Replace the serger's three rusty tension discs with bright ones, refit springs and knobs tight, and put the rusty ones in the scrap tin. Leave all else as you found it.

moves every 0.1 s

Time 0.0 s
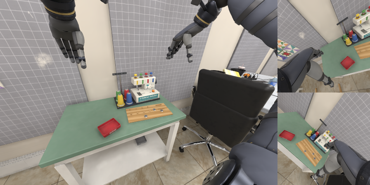C528 R548511361500600500447500585096t515488623i521606624m504606625r487607622l472604602e605509293 L450511335500600500553500415096t515512623i521394624m504394625r487393622l472396602e425498252 E467528

hold
Lm500502500
Li498500500m500519499r500511501l500502501
Li496500500m500544485r500542494l502524507
Li495500500m502556462r502564467l506554496
Li496500500m502543456r503553447l507562468
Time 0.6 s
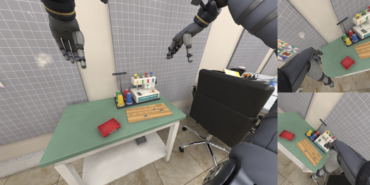C528 R548511361500600500447500585096t515488623i521606624m504606625r487607622l472604602e605509293 L450511335500600500553500415076t515512623i517395624m505446601r488448605l476435606e425498252 E467528

Lm502520467r502525452l504540454
Ll502514464
Lm500502493r500500493
Lm500500495r500500498l501500497
Ll501500498
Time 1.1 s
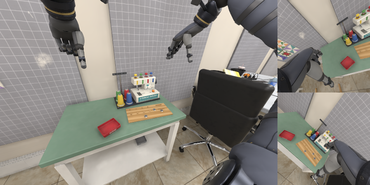C528 R548511361500600500447500585096t515488623i521606624m504606625r487607622l472604602e605509293 L450511335500600500553500415071t515512623i515395624m506457575r490460567l479462563e425498252 E467528

Ri501500500r500489501l500498501 Lr500500499l501500498
Ri502500500m501500500r500458494l502476507
Rm502500500r502436467l506446496 Ll500500498
Rm502500500r503447447l507438468
Ri501500500r502475452l504460454
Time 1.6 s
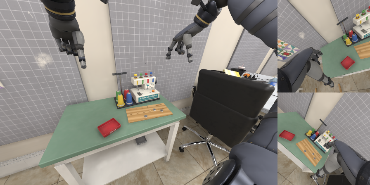C528 R548511361500600500447500585096t515488623i523606624m506606625r490540582l478542588e605509293 L450511335500600500553500415071t515512623i515395624m506457574r490460566l479462561e425498252 E467528

Ll500499499
Rl501500485
Rr500500498l501500497
R500498500r500500499l501500498 L500498500
R500493500e500493500 L500493500e500493500
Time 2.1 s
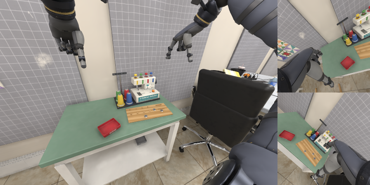C528 R548510361500600500447500585096t515488623i524605624m506606625r490540567l479539562e605509293 L450510335500600500553500415071t515512623i515395624m506457574r490460566l478461560e425498252 E467528

R500486499l500500498e501486500 L500486499e499485500
R500480499l500500498e500481500 L500480499e499480500
R500476499e498477500 L500476499e502479500
R499475500e497476499 L500475500e503479500
R500478500e499478500 L500478500e502480500
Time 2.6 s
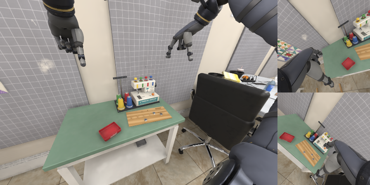C528 R548509361500600500447500585096t515488623i524605624m506606625r490540566l478539560e604509293 L450509335500600500553500415071t515512623i515395624m506457574r490460566l478461560e426499252 E467528

R500480500e500480500 L500480500e500480500
R500480500e501481500 L500481500e499480500
R500478499e500479500 L500479500e500479500
R500479499e500479500 L499479500e500479500
R500479500e500479500 L500479499e500479500
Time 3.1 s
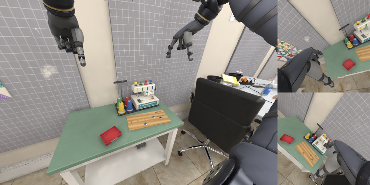C528 R548509361500600500447500585096t515488623i524605624m506606625r490540566l478539560e604509293 L450509335500600500553500415071t515512623i515395624m506457574r490460566l478461560e426499252 E467528

R500480500e500480500 L500480499e500480500
R499481500e500481500 L500481500e500481500
R499481500e500481500 L500481500e500481500
R500482500e501482500 L500482500e499481500
R500486499e504485501 L500486500e496482500
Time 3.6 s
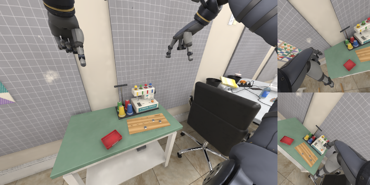C528 R548509361500600500447500585096t515488623i524605624m506606625r490540566l478539560e604509293 L450509335500600500553500415071t515512623i515395624m506457574r490460566l478461560e426498252 E467528

R500493499e503491501 L499493500e495488500
hold
hold
hold
R500499500
hold
